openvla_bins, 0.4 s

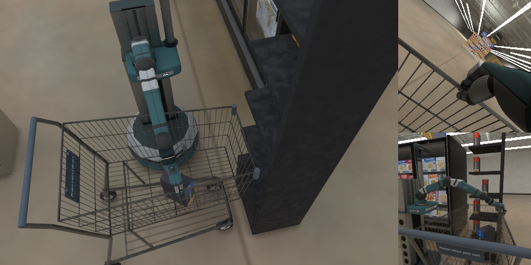R -88 261 1433, 12 78 61, 23 58 -78, 2, tips 15 38 124, 21 54 125, 5 55 125. Camera 2229, -5 -57 -82

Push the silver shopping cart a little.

120 129 127 127 130 130 0 128 128 128 128 128 128 128 128 128
